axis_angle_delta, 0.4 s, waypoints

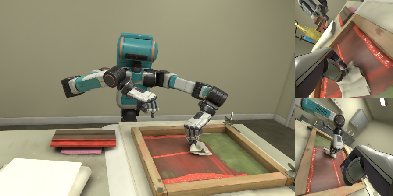R 689 -50 137, 18 30 -94, 49 80 35, 0, tips 21 45 80, 18 50 119, 6 37 87, -9 31 78, -20 32 71. L 740 127 34, 20 5 -98, -19 98 1, 0, tips 13 -39 122, 17 -54 121, 7 -33 70, -8 -29 64, -17 -31 57. Camera 1465 -303 504, -90 26 -34, 24 96 10

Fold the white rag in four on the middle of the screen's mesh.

right position: 0.0 -0.1 0.0; thumb: 0.0 0.0 0.0; index: 0.0 0.0 0.0; middle: 0.0 0.0 0.0; ring: 0.0 0.0 0.0; little: 0.0 0.0 0.0
left position: 0.0 0.4 1.9; thumb: 0.4 -1.8 -0.8; index: 0.3 1.7 -0.7; middle: 0.0 0.0 0.0; ring: 0.0 0.0 -0.1; little: 0.1 0.0 0.1
